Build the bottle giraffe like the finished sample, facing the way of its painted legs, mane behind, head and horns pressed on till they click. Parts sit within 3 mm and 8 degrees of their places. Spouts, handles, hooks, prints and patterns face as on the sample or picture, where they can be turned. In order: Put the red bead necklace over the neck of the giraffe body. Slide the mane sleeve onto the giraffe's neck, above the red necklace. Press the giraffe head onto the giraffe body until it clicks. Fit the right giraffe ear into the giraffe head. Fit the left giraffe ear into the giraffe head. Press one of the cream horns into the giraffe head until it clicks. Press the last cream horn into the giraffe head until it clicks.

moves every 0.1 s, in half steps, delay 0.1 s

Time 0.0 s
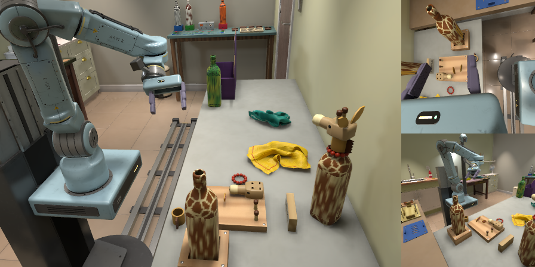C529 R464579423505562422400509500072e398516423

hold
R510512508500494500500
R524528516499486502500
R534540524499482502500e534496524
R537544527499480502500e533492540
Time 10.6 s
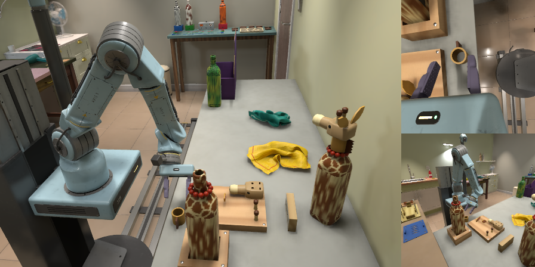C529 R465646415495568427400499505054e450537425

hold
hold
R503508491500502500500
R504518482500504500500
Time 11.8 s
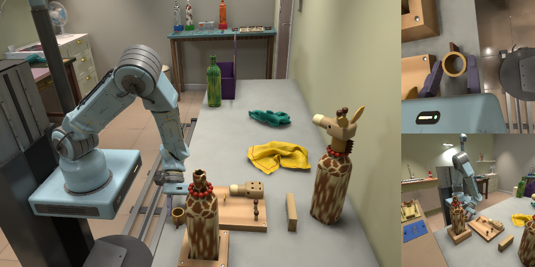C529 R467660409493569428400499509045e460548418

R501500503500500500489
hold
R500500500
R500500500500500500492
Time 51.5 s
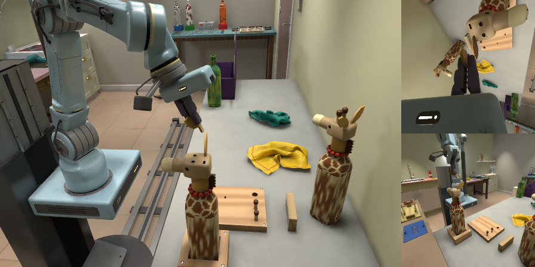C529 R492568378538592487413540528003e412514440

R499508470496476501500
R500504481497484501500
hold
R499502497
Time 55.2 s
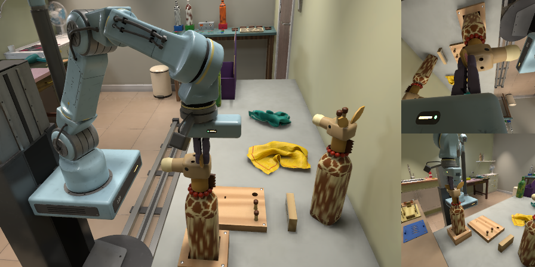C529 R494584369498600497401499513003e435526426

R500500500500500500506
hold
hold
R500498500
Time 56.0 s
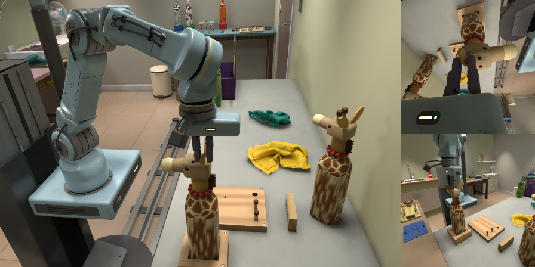C529 R493582369498600496401499513012e435526427

R513456517479494499500
R527470534471492499500
R539512549472492501500
R544548557475494500500
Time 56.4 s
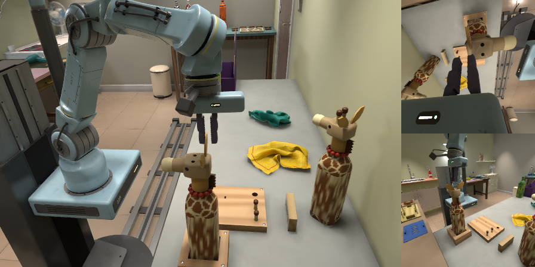C529 R498575374499598479400501508012e433523433

R548568558477494501500
R546568559477492499515e523504545
R546572559477492499500
R542572558477494499500
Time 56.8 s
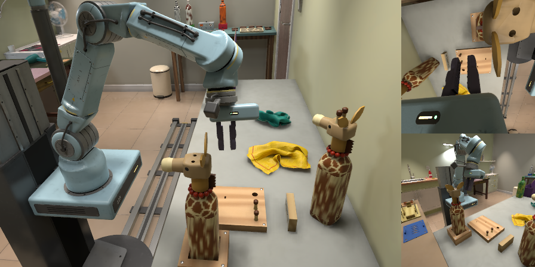C529 R508589386500593462400501503019e436523442

R539576553477494499500
R538578550477494501500
R534580549477494501500
R532584549477494499500
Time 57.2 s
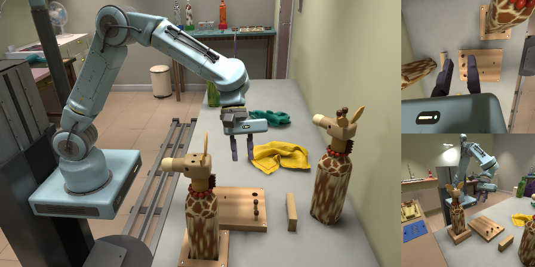C529 R517605398502585447400501497027e444527451

R528584543477494499500
R525588540477494499500
R521590538477492499500
R518590535477492499500
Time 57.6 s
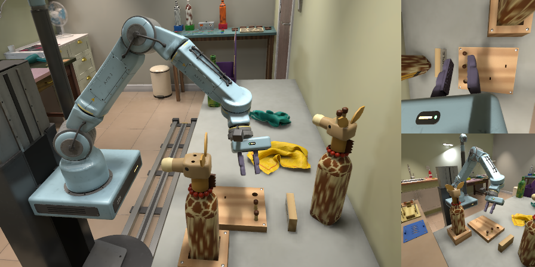C529 R523624407506574433400501492027e456536463

R517588531479494499500
R515580526481496500500
R508558520485496499500
R506538515490496499500
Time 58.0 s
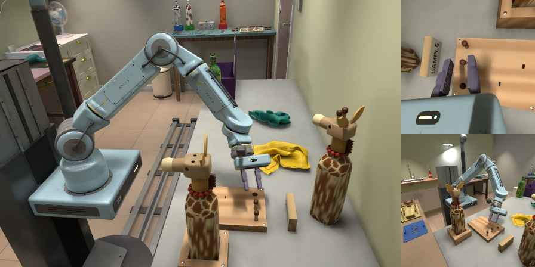C529 R526642414509563423401499488027e468551476

R503518505
hold
hold
hold
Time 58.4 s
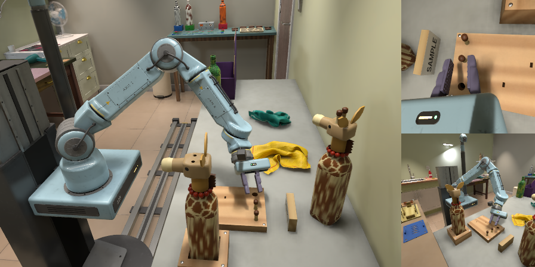C529 R527646415510561421401499486027e470556481

R506508489
R511518478
R513534481499502502500
R509538490500502500492
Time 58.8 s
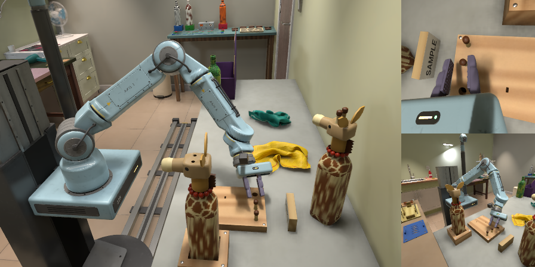C529 R528648412510561421401499487027e472558479

R507532498500500500500
R504520499
R504510501
hold
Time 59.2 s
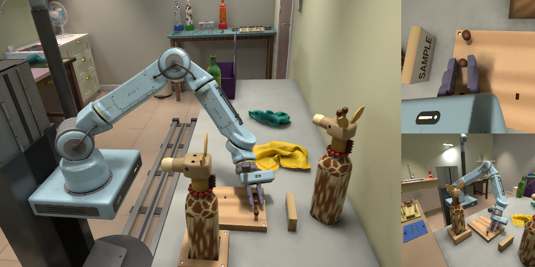C529 R529654411509561421401499487019e475563479

hold
R499500497500500500487
hold
R500500500
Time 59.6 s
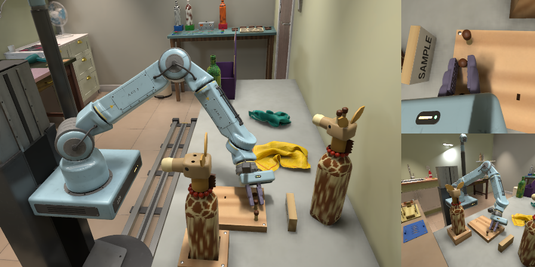C529 R530655411509561421401499487015e476563479

hold
hold
hold
hold
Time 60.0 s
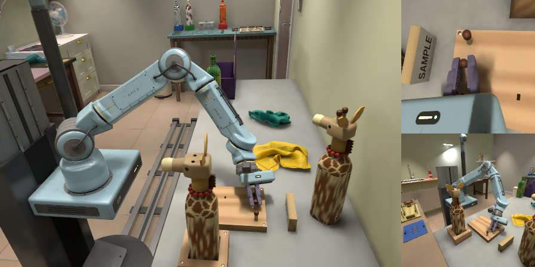C529 R530655411510561421401499487012e476564479

hold
R500492500
R500484500
R500472500
R498460499
R493442496
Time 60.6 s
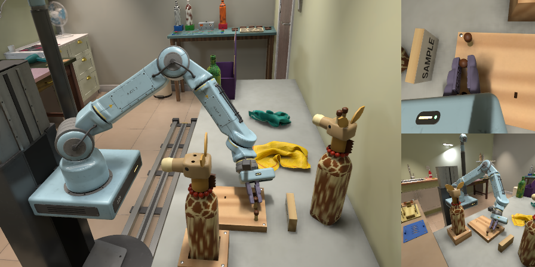C529 R530650411510561421401499487012e473559478

R487430489
R480418485
R473408481
R468406477
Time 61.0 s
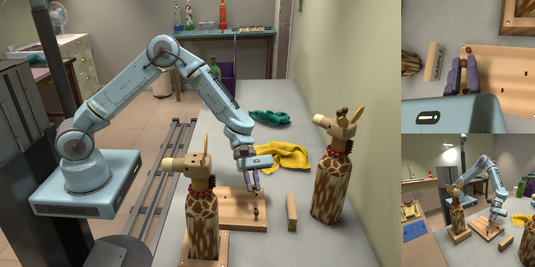C529 R526634409510561421401499487012e464546475

R468406477
R470406477499500502500
R470406477
R468406477
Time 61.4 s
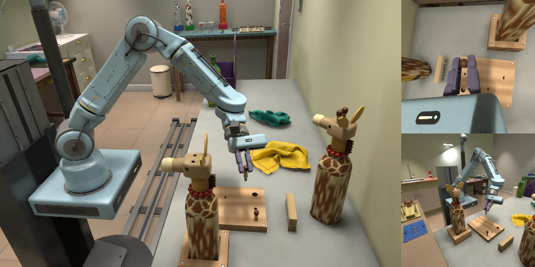C529 R520616405509561421401498487012e455536471

R468404477
R468406477
R470406477
R470406477
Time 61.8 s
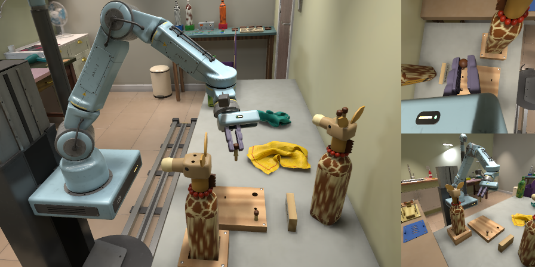C529 R513595400509561421401498487012e441525466

R468406477
R466406476
R461412472
R449426462
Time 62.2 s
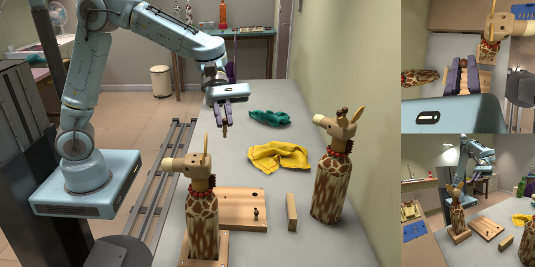C529 R505572394509561421401498487012e425517460

R437448454499500502500
R433484453
R438516457
R454526468
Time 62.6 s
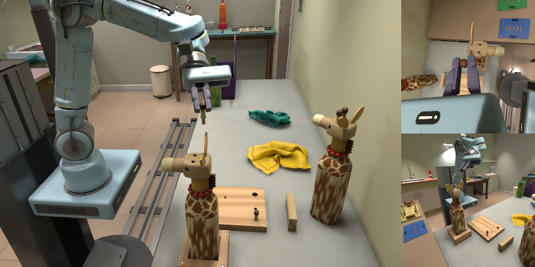C529 R493564386509561421401497487012e415514456

R473520481
R490512492
hold
hold
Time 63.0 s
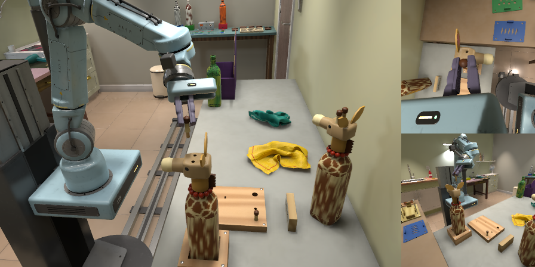C529 R486568381509561421401497487012e411513455

R500500500
R501500498
R502508488
R506516475
R511524461
